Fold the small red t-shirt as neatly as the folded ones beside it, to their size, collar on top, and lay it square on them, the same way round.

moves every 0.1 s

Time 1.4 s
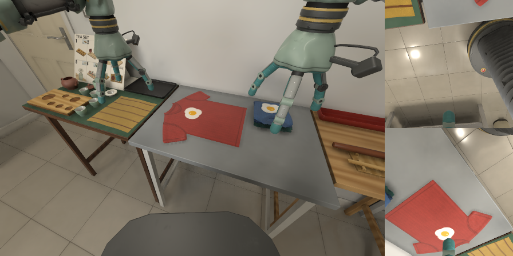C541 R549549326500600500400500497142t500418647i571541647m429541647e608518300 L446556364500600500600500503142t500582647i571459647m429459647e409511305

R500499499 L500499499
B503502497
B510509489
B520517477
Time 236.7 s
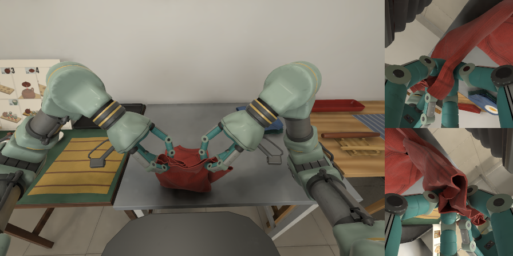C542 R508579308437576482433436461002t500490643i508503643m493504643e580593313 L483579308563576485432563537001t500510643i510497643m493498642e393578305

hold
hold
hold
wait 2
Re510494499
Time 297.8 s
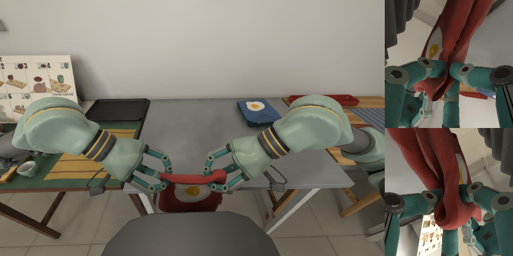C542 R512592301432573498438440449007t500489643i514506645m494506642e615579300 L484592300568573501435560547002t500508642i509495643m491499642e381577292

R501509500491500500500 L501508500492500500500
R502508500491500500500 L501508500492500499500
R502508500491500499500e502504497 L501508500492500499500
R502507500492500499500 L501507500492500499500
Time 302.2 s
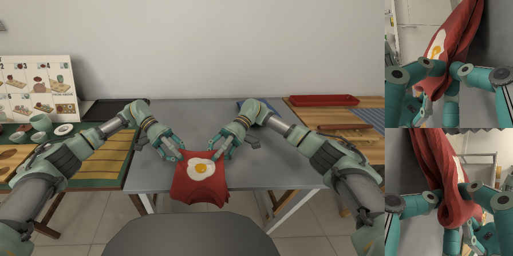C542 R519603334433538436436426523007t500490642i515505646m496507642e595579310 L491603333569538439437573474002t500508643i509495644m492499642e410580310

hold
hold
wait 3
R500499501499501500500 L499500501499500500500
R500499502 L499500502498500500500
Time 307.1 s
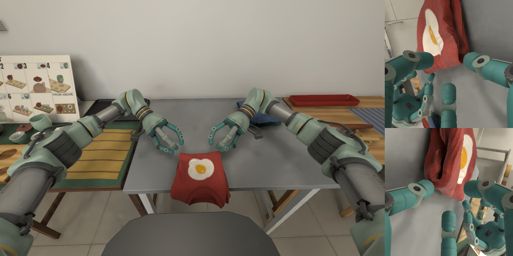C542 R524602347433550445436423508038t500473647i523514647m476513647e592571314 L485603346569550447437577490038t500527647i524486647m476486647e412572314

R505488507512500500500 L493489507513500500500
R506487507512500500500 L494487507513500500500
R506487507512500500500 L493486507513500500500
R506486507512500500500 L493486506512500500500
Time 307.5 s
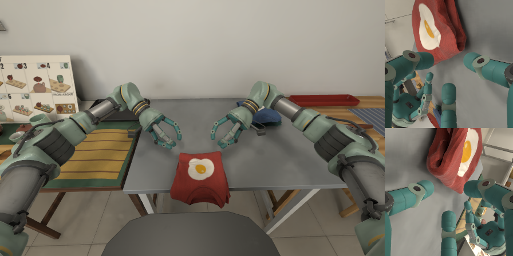C542 R526599350433557452436423498038t500473647i523514647m476513647e595568314 L483599349569556455437577500038t500527647i524486647m476486647e409569313

R504489505509500501500 L495489504
R502492502
hold
hold
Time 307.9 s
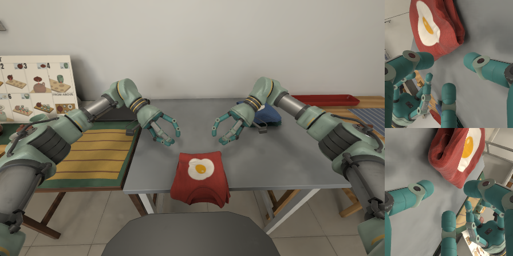C542 R527597351432559456437423493038t500473647i523514647m476513647e597566313 L482597350569559458437577504038t500527647i524486647m476486647e407568313

hold
hold
hold
R500499498
R500500497 L500499498
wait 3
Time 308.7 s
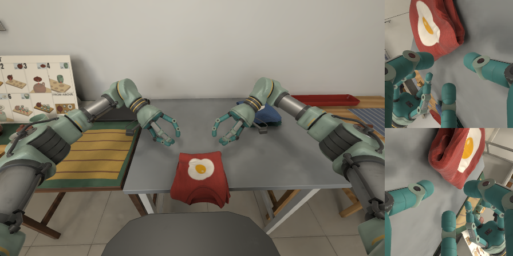C542 R527597351432559456437423493038t500473647i523514647m476513647e597566313 L482598350569559458437577504038t500527647i524486647m476486647e407568313

hold
R499495499504500500500 L500495498505499500500
R499491499509500500500 L501491498509499500500
R500487499512500500500 L501488499513499501500
R500486499514500500500 L502486499514500501500
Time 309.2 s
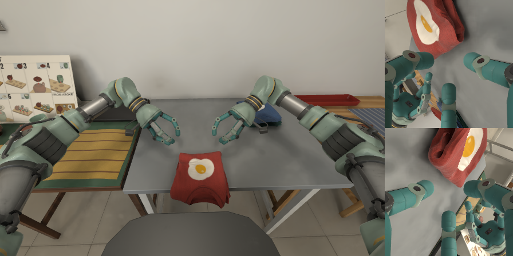C542 R527596351432562460437423488038t500473647i523514647m476513647e599566312 L482596350569562462437577509038t500527647i524486647m476486647e405567312

R500488500514500500500 L502487499515500501500
R500490500515500500500 L503489500515500500500
R500490501516500500500 L503490500516500500500
R501491500517501500500 L503491500517500500500
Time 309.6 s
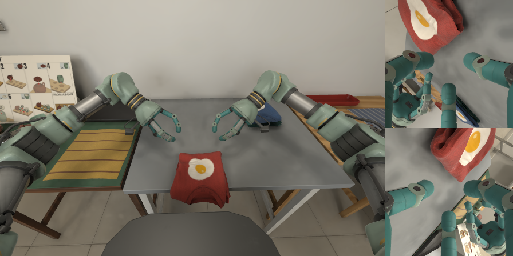C542 R527593352433567470437426477038t500473647i523514647m476513647e603565310 L483593351569567473436574521038t500527647i524486647m476486647e402566311

R501492500518500501500 L502492500518500500500
R501492500519500501500 L503492500519500500500
R501493500519500501500 L503493500519500500500
R501493501519500501500 L503493501519500501500
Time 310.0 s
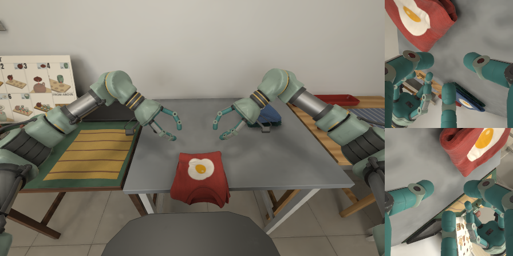C542 R527591353432572483437432463038t500473647i523514647m476513647e607565307 L484591352569571486436568535038t500527647i524486647m476486647e398566308

R502495501519500500500 L503495501519500501500
R502495501518500500500 L503495501518500500500
R501497500513500500500 L502496500513500500500
R500497499
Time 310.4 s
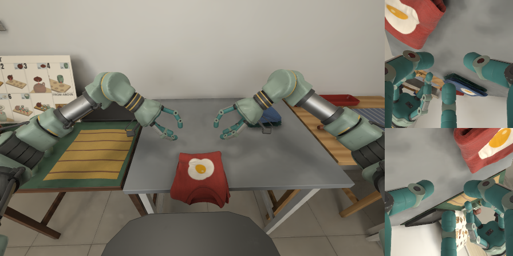C542 R528590354432573497437440451038t500473647i523514647m476513647e611566303 L484590353568573500436560547038t500527647i524486647m476486647e395567306

hold
hold
R500499499501500500500
L500499499
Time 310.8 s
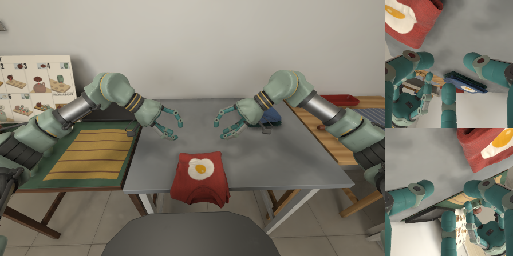C542 R528590354432573499437441449038t500473647i523514647m476513647e612566303 L485590353568573502436559549038t500527647i524486647m476486647e395567306

hold
B499500500
B493499500
B480497500
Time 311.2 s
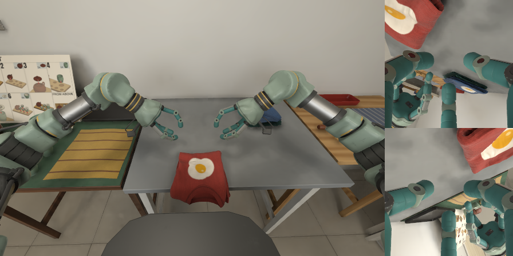C542 R528590353432573499437441449038t500473647i523514647m476513647e612566302 L485590352568573501436559548038t500527647i524486647m476486647e395567306

B464496500
B450494500
B441493500
B436492500
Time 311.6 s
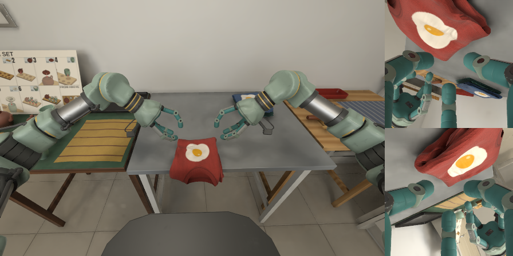C542 R530595348432573499437442448038t500473647i523514647m476513647e614572301 L486595347568573502435559549038t500527647i524486647m476486647e396572304

B435492500
B438492500
B445493500
R499499501 B456494500
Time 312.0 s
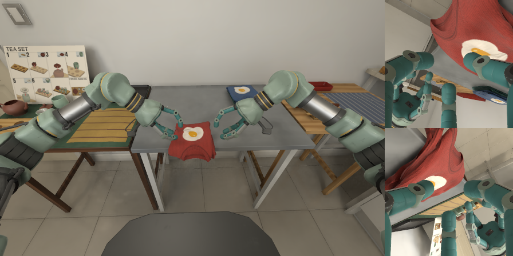C542 R531600354432573499438441448038t500473647i523514647m476513647e615576306 L488600352568573502435559548038t500527647i524486647m476486647e398577308

B470496500
B485498501
hold
hold
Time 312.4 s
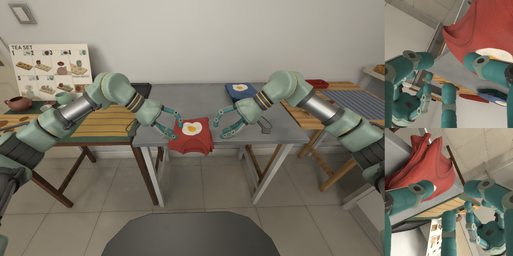C541 R527595360432573499437441449038t500473647i523514647m476513647e610571309 L483595360568573501436559549038t500527647i524486647m476486647e394572313

hold
hold
hold
hold
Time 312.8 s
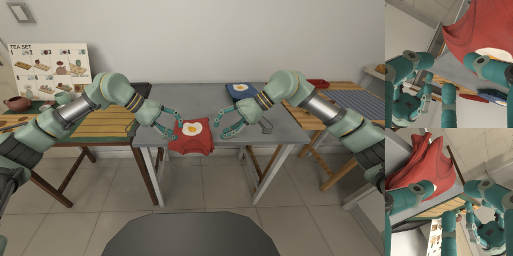C542 R526599355432573499438441448038t500473647i523514647m476513647e611575305 L483599353568573503435559548038t500527647i524486647m476486647e393576306

hold
hold
hold
hold
hold
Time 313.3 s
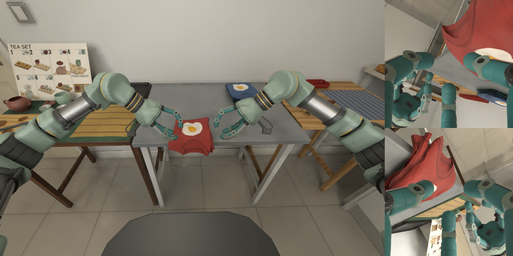C542 R526599355432573498438441448038t500473647i523514647m476513647e611575305 L483599353568573502435559548038t500527647i524486647m476486647e393576306

R499500497506500500500t500499500i501501500m499501500 L500500497506500500500t500502500i501499500m499499500
R499501496512500500500t500498500i502501500m498501500 L499501497512500500500t500503500i502499500m498499500
R498502495518500501500 L499502495518500501500
R498502494520500501500t500497500i503501500m498501500 L499502495520500501500t500503500i503499500m497499500
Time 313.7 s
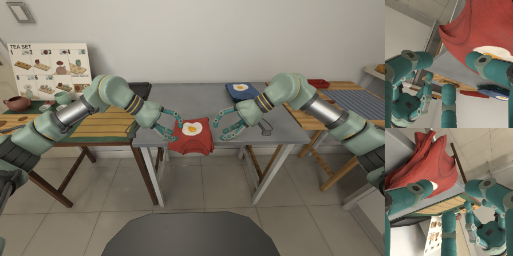C542 R526600355432573505438446443042t500471647i525515647m475514647e613576303 L483600353568573509435554553042t500529647i525486647m475486647e391577304

R498503494521500501500 L500502494521500501500m498499500
R498503494521500501500t500497500i502501500m498501500 L500503495521500500500t500502500i503498500m497498500
R498503495521500501500i502501500 L500503495521500500500i502499500
R497504494520500501500t500498499m497502499 L499503495521500500500t500503500i503498500m497498500
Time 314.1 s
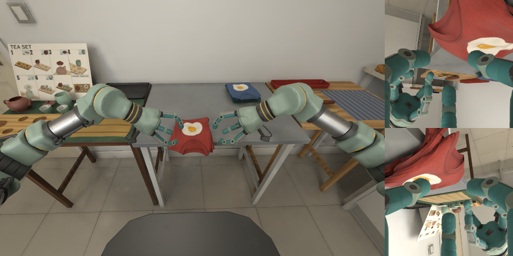C542 R525601354431570521438459432047t500468647i527515647m473515647e617580298 L482601353567570525434541564047t500532647i528484647m472484647e387580300

R497504495518500500500t500498499i503502499 L499504494519501500500m498499500
R497504494516500500500t500498500i502502500m497502500 L499504494516501500500t500504500i503498500m497498500
R497504495514500500500t500497500i503502500m497502500 L499505495514500501500
R497505494513500500500t500496500i504502500m496502500 L500505495512500501500t500503500i503498500m497498500
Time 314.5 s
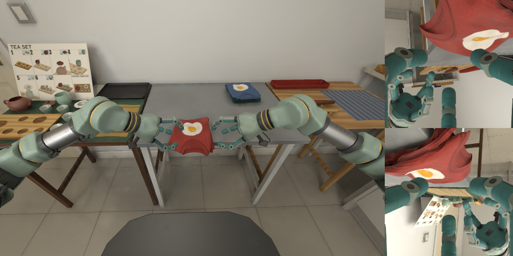C542 R524602353431564533438472426053t500466647i529517647m470517647e620583294 L482602352567564537435528570054t500536647i531482647m469482647e384583296

R497505495512500501500t500496500 L500505495512500501500t500502500
R497506494512500501500t500497500i503502500m497502500 L500506494512500500500t500503500i503498500m497498500
R497506495512500501500t500497500i503501500m497502500 L499506494512500500500t500503500
R497506494512500500500t500496500i503502500m496502500 L499506494512500500500t500503500i503498500m497498500
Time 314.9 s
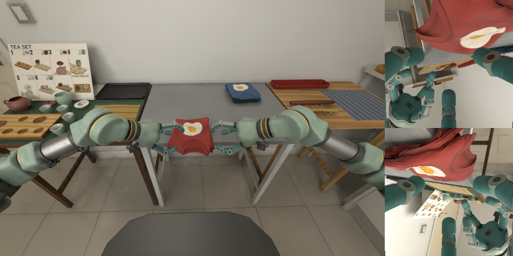C542 R523604352431559541439481423061t500462647i533519647m467519647e621587290 L482604351567559545434518573061t500539647i534481647m467480647e383587293

R497506495512500500500 L499506495512500500500t500503500
R497506495512500500500t500496500i503502500m497502500 L500506495511500500500t500503500i503498500m497498500
R497506495511500500500i503502500 L500506496512500500500t500503500m497499500
R497506496511500500500t500496500i504502500m497502500 L500506496512500500500t500503500i503498500m497498500
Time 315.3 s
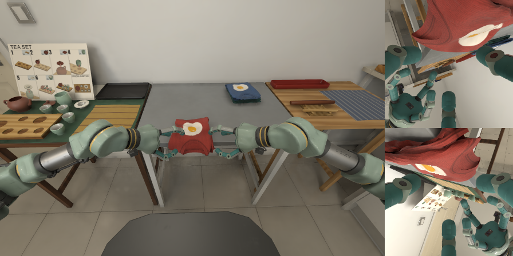C542 R523606351431554548439491421069t500457647i536521647m463521647e622590287 L482606350567554552434509575068t500542647i536479647m464479647e381591290

R498506496511500500500 L499506496512500500500t500503500i503498500m497499500
R498506497511500501500t500497500i503502500m497502500 L499506497511500500500t500503500i503498500m497498500e498512490
R498506497510500501500 L499506497510500500500t500503500i503499500e498510491
R498505497509500500500t500497500i503502500m497502500 L500506497509500500500t500504500i503499500m497498500
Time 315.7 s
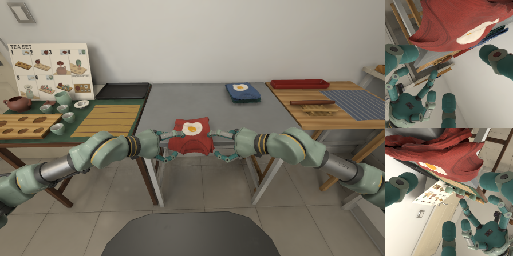C542 R522608350430547554439500421075t500454646i540523647m461523647e623594284 L482608349567547558434500576074t500545647i539477647m461477647e381595286

R498505497508500500500i502501500 L500506498508500500500t500503500
R498505498508500500500t500497500i503502500m497502500 L500505498507500500500t500503500i503498500m497498500
R498506498508500500500i502501500m498501500 L499505498507500500500m498499500
R498506498508500500500t500497500i503501500m497501500 L499505498507500500500t500503500i503498500m497499500
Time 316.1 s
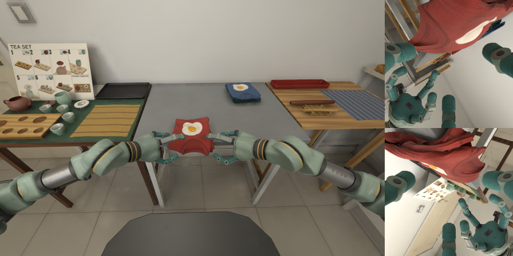C542 R523605350431542558438507422082t500451646i542524647m458524647e624593281 L484605349567542561435494576081t500549647i542476647m458476647e382593284

R498506498508500500500i502501500m498501500 L499506498508500500500t500502500m498499500
R497505498508500500500t500497500i503502500m497502500 L500506499508500501500t500503500i502499500m497498500
R498506498507500500500i502501500m498501500e498509493 L500506499508500500500m498499500e507523487
R498505498507500500500t500497500i503502500m497502500 L500506499508500500500t500503500i503498500m497498500e511531483
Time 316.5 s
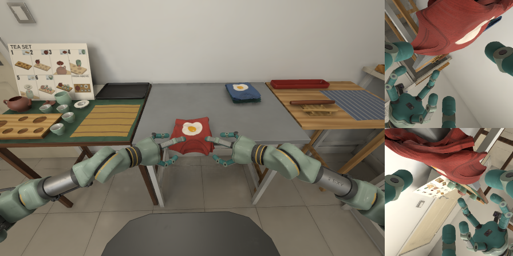C542 R522607350431538561438513422087t500448646i545526647m455526647e623597278 L483607349567537564435487575086t500552647i544475647m455474647e382598281

R498506498507500500500i502501500m498501500 L500505499508500500500m498499500e515538479
R498506498508500501500t500497500i503502500m497501500e496515490 L500505498508500500500t500503500i503498500m497498500e516538478
R498506498508500501500i502501500m498501500e494519488 L499505498507500500500m498499500e516535478
R499505498508500501500t500497500i502501500m497502500e493520487 L499506498507499500500t500503500i502499500m497499500e516531479
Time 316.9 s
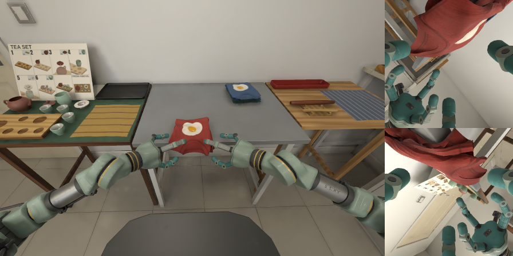C542 R520614350430532564439519423093t500445646i547527647m453527647e621605276 L482614349567532567435481574093t500555647i547473647m453473647e385614274

R499505498508500500500t500498500e492520488 L499506499507499500500m498499500e515528480
R499505499508500500500t500497500i502502500m498502500e492519488 L499506499508499500500t500503500i503499500m498498500e514525481
R498506499507500500500i502501500e492519488 L499506499508500500500e513522482
R498505499507500500500t500497500i503502500m498501500e491518488 L499506499508500500500t500503500i503498500m498498500e512519483
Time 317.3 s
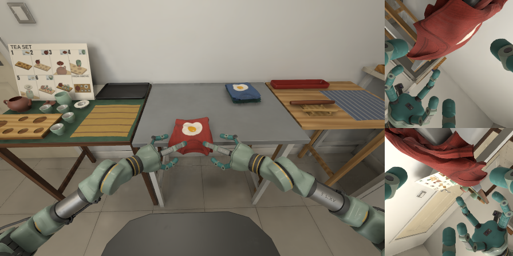C541 R521612353431527567438525426098t500442647i549528647m451529647e618607274 L482612353567527569436476573098t500558647i549472647m451471647e389617274

R498505499507500500500m498501500e491518488 L500505499508500500500m498499500e511517484
R499505499508500500500t500498500i503502500m497501500e491517487 L500505499507500500500t500502500i503498500m497499500e510515485
R499506499508500500500i502501500e491517487 L499505499507500501500
R499506499508500500500t500497500i503501500m497501500e491516487 L500506498507500500500t500503500i503498500m497499500
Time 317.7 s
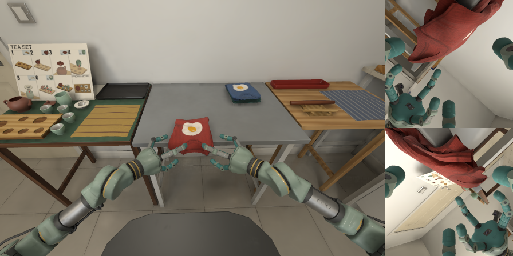C541 R520613353431522569438530428104t500440647i552530647m448530647e616612270 L482613353568522571436470571103t500560647i552470647m448470647e391622269

R499506499507500500500i502501500m498501500e491516488 L500506499508500500500t500502500e508511487
R499505499507500500500t500497500i503502500m497502500 L500506498508500500500t500503500i502499500m497498500e509512486
R499505500507500501500i502501500 L500505499508500500500e510512487
R499505500507500501500 L500505499507499500500e509511488
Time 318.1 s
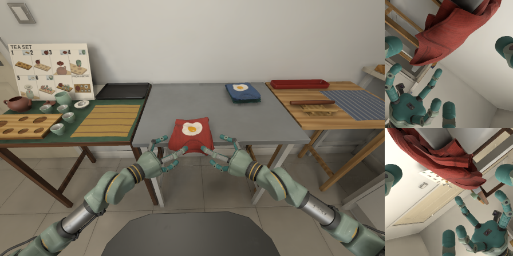C541 R520615354431516570438536430110t500437647i554531647m446531647e613617267 L482615353568516572436464568109t500563647i554469647m446469647e394626264

R499504500506500500500e493511492 L500503499505499500500e507508492
Re494508495
R500499499
hold
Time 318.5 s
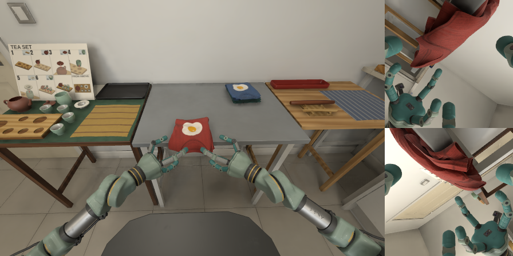C541 R520616354431513571438539432111t500437647i555531647m445532647e612619265 L482616353567513573436461566110t500563647i554469647m445468647e395628262

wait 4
R500498500 L500498500
hold
hold
hold
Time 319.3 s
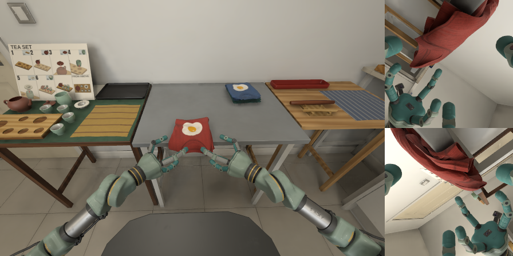C541 R520616354431513571438539432111t500437647i555531647m445532647e612619265 L482616354567513573435461566110t500563647i554469647m445468647e395628262

hold
R499498503t500498500i502501500m499501500 L499499503t500502500i502499500m499499500
R498498506500501501500t500497500i503502500m497502500 L499499506t500503500i503498500m497499500e503500505
R498498510t500497500 L499499510e505501507
R498499511t500497500e492504507 L499499511501501500500t500502500i503498500m498499500e506501507
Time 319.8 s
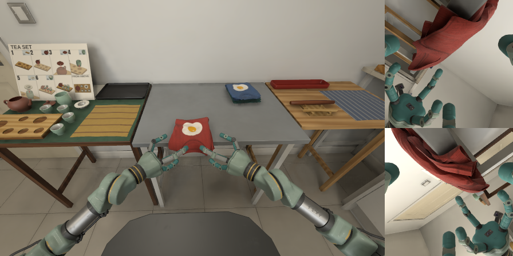C541 R520616356431512571437539433116t500434647i557533647m443533647e611619266 L482616356567513573435461566115t500566647i557467647m443467647e396628263

R498499511i501501500e492504508 L499498511e506501508
R498499511t500499500e492504508 L499498511t500501500e506500508
R499499511e493502508 L499498512i500500499e506501509
R499498512e493501509 L500499512e507500509
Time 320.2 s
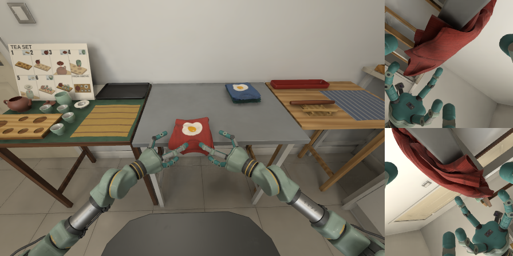C541 R519616360431512571437539433118t500433647i558534647m442533647e609620268 L482616359568512573436461566117t500567647i558466647m443467647e397628265

R499498512e493501509 L500499512
R499498512e493501510 L500499512
R500498512e494501510 L500498513
R500499513e494500510 L499498513
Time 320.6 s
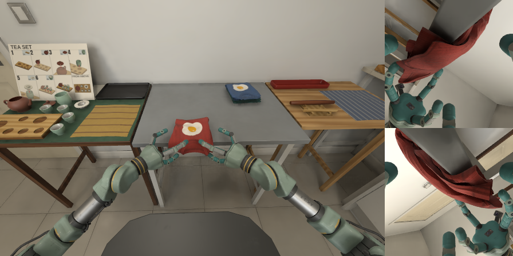C541 R519616364431512571437539433118t500433647i558534647m442533647e607621270 L482616363568512573436461566117t500567647i558467646m443467647e399628268

R500499513 L500498513
R500499513 L499499512
R500499509 L500499509
R500498505
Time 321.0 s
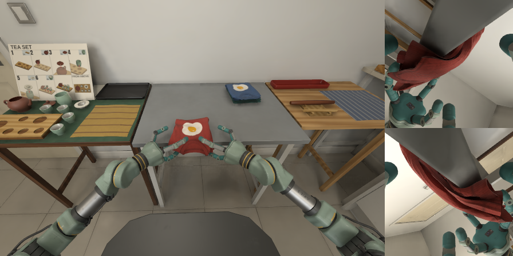C542 R518621364430512570438539432118t500433647i558534647m442533647e606625271 L481621363567512574435461565117t500567647i558467646m443467647e400631265

hold
hold
hold
R500498503 L500498503499499500500
R501497507 L500497507
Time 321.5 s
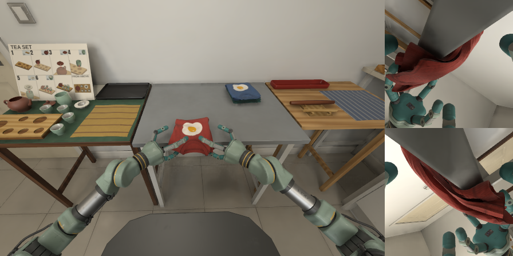C542 R518620365430512570438539432118t500433647i558534647m442533647e606624271 L481621363566512574435461565117t500567647i558467646m443467647e400630266

R501496511 L500495510
R501494512 L500494511
R501493509 L500493508500500501500
R500492505 L500491505
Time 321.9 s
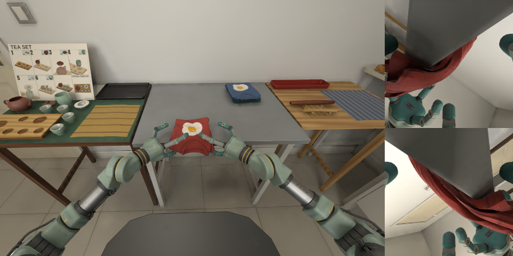C542 R519619368430512570438539432118t500433647i558534647m442533647e606623274 L481619367566513574435461565117t500567647i558467646m443467647e401630269

R500492500500500499500 L500492501
R500493497 L500493497
R500495495 L500495495
R500497493 L500496493
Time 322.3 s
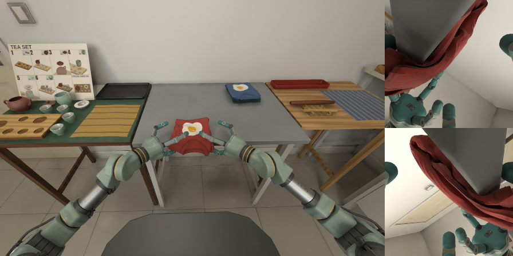C542 R519617368430513570438539432118t500433647i558534647m442533647e606622275 L481618366566513574435461565117t500567647i558467646m443467647e401629270

R500498492 L500497492
R500497492 L500497492
R499496492 L500497492
R499495493t500502500m501500500 L500495493t500499500i499501501
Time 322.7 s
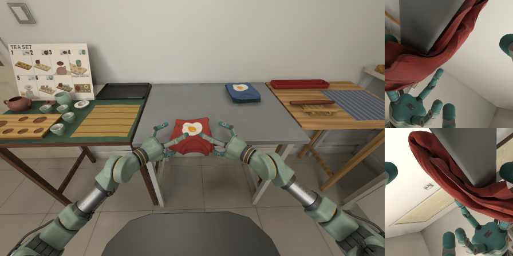C542 R519617366430513570439539432118t500433647i558534647m442533647e606623273 L481617364566513574435461565117t500567647i558467646m443467647e401630268

R498494494t500505501i495497501m505497501 L500495494t500496500i494503501m504502500
R497494495t500504500i498499500m502498500 L500494495i497502500m502501500
R495494495t500505501i494497501m506496501 L500494495t500495501i494503501m505503501
R494495496t500512500i485491500m515491500 L500494496t500487500i484509500m516509500
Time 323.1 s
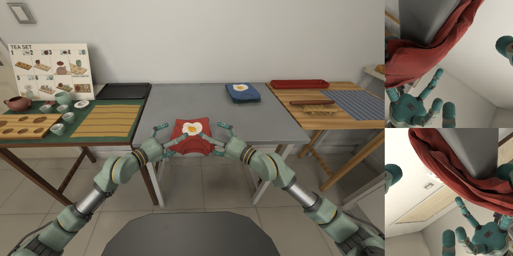C542 R518616364430513570439539432108t500438647i554531647m447530647e606624273 L481616363566513574435461565107t500562647i553469647m446469647e400630268

R493495496t500502499i498498499m503499499 L500495497t500478499i472516498m528516498
R492495497t500500499i499499499m502499499 L500495498t500502499i501500499m498499499
R491495498t500498499i502501499m497502499 L500495498t500505499i507497499m493496499
R490495498t500502500i497499500m501499500 L500495499t500510500i507498500m493496500
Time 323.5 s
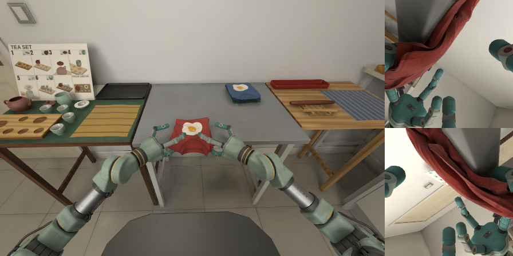C541 R517611367431513571437539433099t500441646i550529647m451528647e603621275 L482610367567513573436461566093t500557647i546473647m453473647e400626273

R490495498t500505500m502499500 L500496498t500502500i501501500
R491496498t500505500i494496500m507496500 L500496498t500498500i499501500m502501500
Rt500511500i487492499m515492499 Lt500496500i501499500m499499500
Rt500501500i497498500m503498500
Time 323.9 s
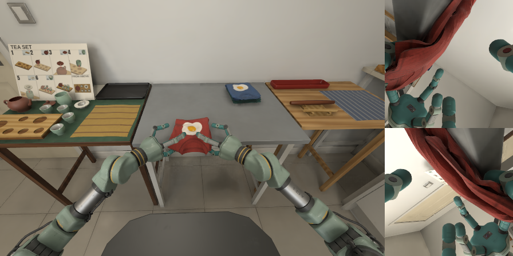C542 R513614363430513570438539432080t500450647i541523646m460523646e601627274 L481614362566513574435461565091t500555647i546474647m455474647e400630268

R499498499i503502500m496502500
hold
hold
hold
Rm499501500
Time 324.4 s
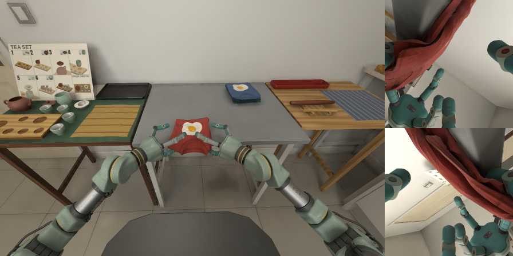C542 R513614363430513570438539432091t500446647i546527647m454527647e601627274 L481614362566513574435461565091t500554647i546473647m454473647e400630268

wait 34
Rt500501500i499500500m501499500 Li500501500
R499499499t500503500i497498500m503498500 L500499499500500499500t500498500i497502500m503502500
R498499498500499501500t500508499i490494499m510494499e503497503 Lt500491500i489507499m511507499
R497499498t500502500i498498500m502499500 Lt500496500i496502500m504502500
Rt500511499i487492498m513492498 Lt500496500i496502500m504503500
R497499498t500503500i499500500m501500500 Lt500487498i486508497m514508497
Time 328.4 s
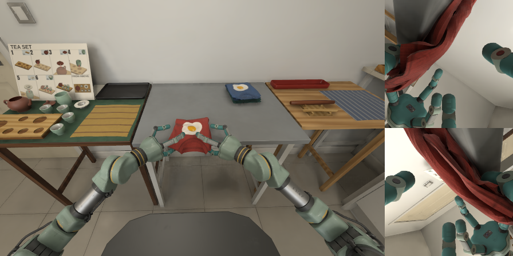C542 R512614363429512570439539431078t500452646i540523646m460523646e602626274 L481614362566513574435461565078t500549647i540477647m460477647e401630267

Rt500506500i492496499m508495499 L500499498t500495500i497502500m503502500
R497499498t500501501i501501501m498501501 Lt500498500i498502500m502501500
R497499498t500503501i499499501m501499501 Lt500501501i501499501m499499501
R497499498t500504500i496498500m504498500 L500499498t500499500i500500501m499500500
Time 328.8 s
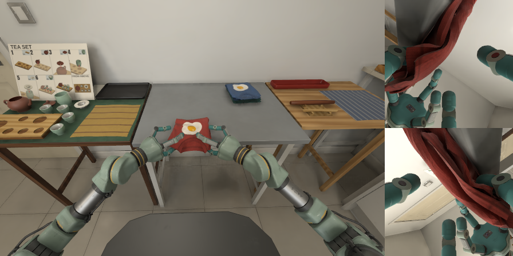C542 R512614363429512570439539431068t500457647i536521646m464521646e601626274 L481614362566513574435461565066t500543647i535480646m465480646e401630267

R497500498t500503500i497499500m503499500 Lt500496500i497501500m502501500
R497500498t500505499i494497499m506497499 L500500498i496502499m504502499
R497500498t500512497i486492496m514492496e494504500 Lt500490498i487507497m513507497
Rt500503500i497498500m503498500e494504500 Lt500497500i497502500m503501500
